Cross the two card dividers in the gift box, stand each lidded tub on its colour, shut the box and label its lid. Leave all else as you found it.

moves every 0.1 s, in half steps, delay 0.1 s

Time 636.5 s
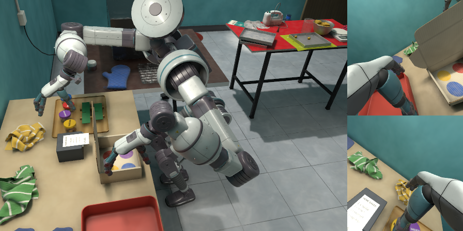C539 R377716526500600501406501467119t521486652i530630654m506630655e367676644 L470709441499600500594501533119t521513652i530370654m506370654e581728460

hold
B497501499
B490504496
B480508491
B469512486
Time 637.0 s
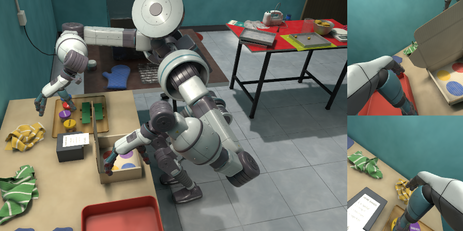C539 R378717527501600501405501467119t521486652i530630654m506630655e369676645 L471709442500600500595500532119t521513652i530370654m506370654e582728460

B459515481
B450519478
B444522475
B439524473
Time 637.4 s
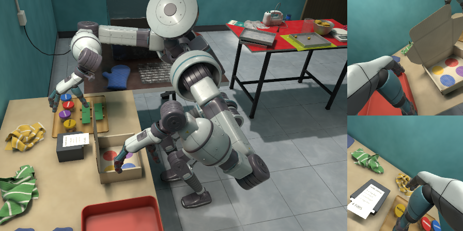C539 R393717534501600501404501473119t521486652i530630654m506630655e387676652 L481709444500600500596500527119t521513652i530370654m506370654e591728457

B436525471
B434526470
B434527470
B436526470
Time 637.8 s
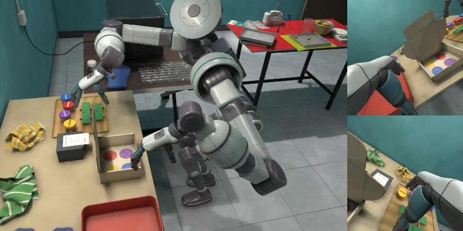C539 R415716544501600501402501481119t521486652i530630654m506630655e419676661 L496709447499600500598501519119t521513652i530370654m506370654e606728451

B439524472
B444522475
B450519478
B459516481
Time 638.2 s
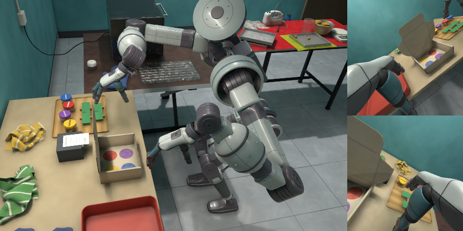C539 R437716551500600501401500488119t521486652i530630654m506630655e450676668 L510709448499600500599501511119t521514652i530370654m506370654e620728443

B468512485
B478509490
B488504495
B496503500
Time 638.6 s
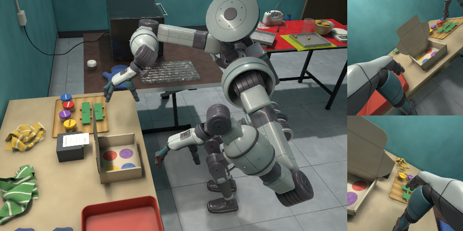C539 R448716554500600501400500492119t521486652i530630654m506630655e468676671 L517709449499600500600501507119t521513652i530370654m506370654e628728439

B498507506
B496514511
B492522516
B488528521
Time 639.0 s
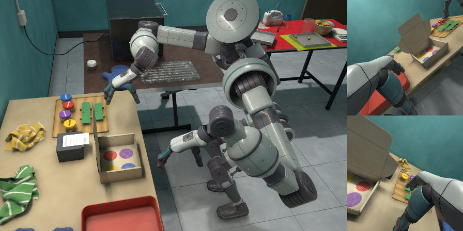C539 R450717548501600500400501490119t521486652i530630654m506630655e469676667 L520709444500600500600500509119t521513652i530370654m506370654e631728436

B486532524
B486534526
B486535527
B486534526
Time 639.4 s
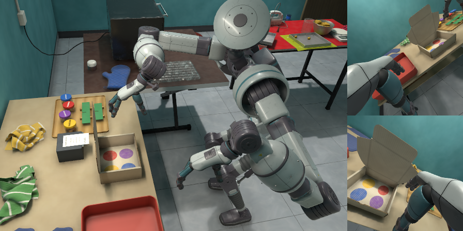C539 R461716524501600501401501483119t521486652i530630654m506630655e471676645 L538709424499600500599501516119t521514652i530370654m506370654e648728426

B487532524
B489528521
B491522518
B494515512
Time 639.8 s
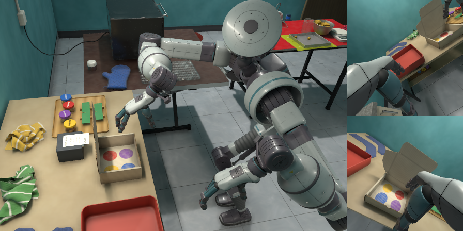C539 R473716501500600501403501477119t521486652i530630654m506630655e475676622 L557709407499600500597501523119t521514652i530370654m506370654e666728416

B497508506
hold
hold
hold
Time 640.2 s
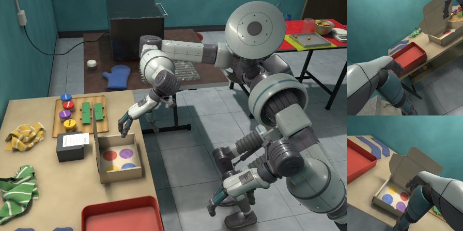C539 R475716496500600501403501475119t521486652i530630654m506630655e476675615 L561709403499600500597501524119t521514652i530370654m506370654e673729413

hold
hold
R501498498e500508496 L501498498
R500486500e499540491 L500488500e491500501
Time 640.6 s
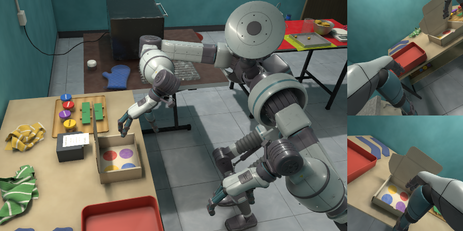C539 R475716496500600501403501475119t521486652i530630654m506630655e476676615 L561709404499600500597501524119t521514652i530370654m506370654e672728413

R499470502e505566483 L499470502e485492500
R499454502e511566474 L499454502e483476499
R500446500e516556468 L500446500e483466495
R503444499e520548463 L500442500500500500500e481464494
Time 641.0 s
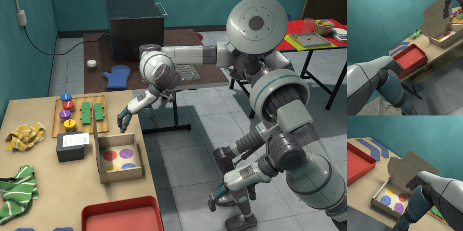C539 R475709496501600500403501475119t521486652i530630654m506630655e477686612 L561702404499600500597501524119t521514652i530370654m506370654e670726413

R500450500e523544462 L500446500e483464495
R498460499e526542463 L498456499e487468499
R498478499e525534472 L498474499e491478505
Re515522485 Le493492506
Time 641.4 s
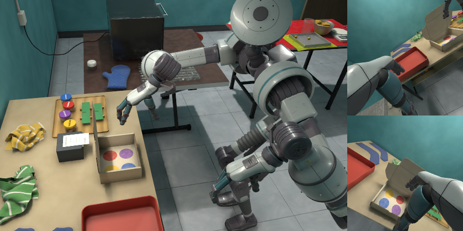C539 R475699496501600500403501475119t521486652i530630654m506630655e482695605 L561691404499600500597501524119t521514652i530370654m506370654e666719412

hold
hold
R500498500
hold
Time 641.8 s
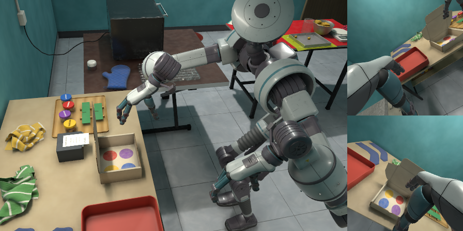C539 R475699496500600501403501475119t521486652i530630654m506630655e484698603 L561691404499600500597501524119t521514652i530370654m506370654e665718412

hold
Ri498500500m500488500
Ri495500500m500458491
Ri493500499m501433464
Ri494500499m503441446
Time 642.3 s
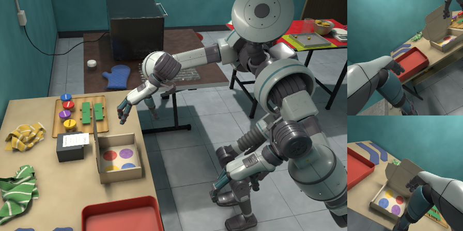C539 R475699496500600501403500475115t521486652i528629654m506613654e484698603 L561691404499600500597501524119t521514652i530370654m506370654e665718412

Rm501468455
Rm500493476
Rm501497491
Rm501499494
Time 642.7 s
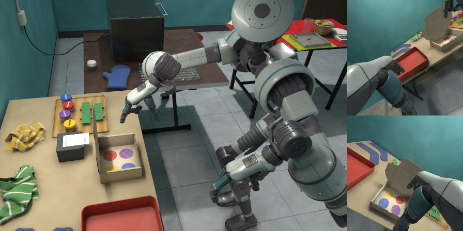C539 R475699496500600501403500475086t521486652i522629653m508555599e484698603 L561691404499600500597501524119t521514652i530370654m506370654e665718412

Rm501499496
R498500504t500502501i500490502 L497502501
R490506513t500506501i500487502e494482526 L485506509498500506500
R477512529t500509501i500486501e487464557 L470512520496500514500t500498501i500502501m500502500
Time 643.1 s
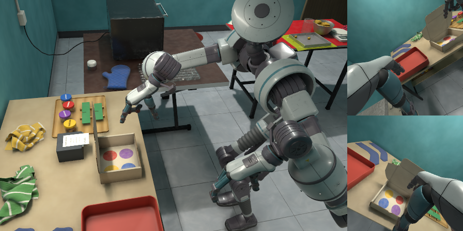C539 R475699497500600501403500475084t521486652i522627653m509554593e484698603 L560691404499600500597501524119t521514652i530370654m506370654e665718412

R458520552t500511501i500489500e483442591 L449522533495500522500t500495501i500506501m500506500
R446528571t500511501i500489500e488442615 L432532543492498529500t500492501i500509501m500509500
R437532582i500489500e500470617 L420538551491498535500t500490501i500509500m500511500
R435534586498498499500t500504498i500489500e512504605 L416540554491500537500t500489500i500509500m500511500
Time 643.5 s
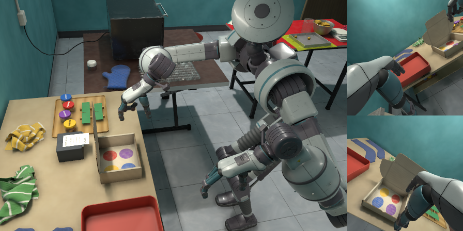C539 R468703506500600501403500475063t522499655i522610654m509554593e481688619 L550696409486599496596515525112t522508653i530377655m506376654e665724416

R435536586t500506499i500489500e519520599 L415542553491500537500t500489500i500510500m500511500
R434536585t500509499i500495500e521518594 L415542553491500537500t500489500i500510500m500511500
R434536583t500510500i500495500e523516588 L414540555491500537500t500489500i500511500m500511500
R436536584t500511500e527514585 L415534557491502531500t500489500i500511500m500511500e466572551
